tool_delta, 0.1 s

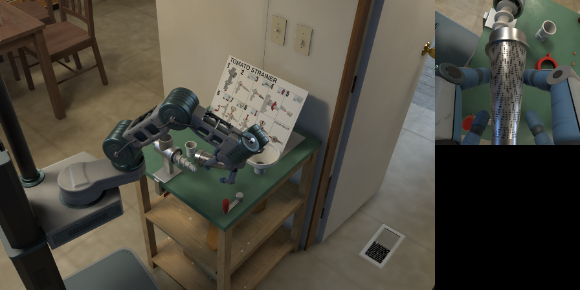R 11 1085 1136, -40 82 41, 88 21 43, 75, tips 0 -42 158, 39 0 159, 0 52 157, -53 0 157. Base. Camera 2031, 0 66 75, 100 0 0

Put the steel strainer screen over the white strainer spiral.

R464494507504504519485t500509498i485500495m500500500r501500501 B500500500
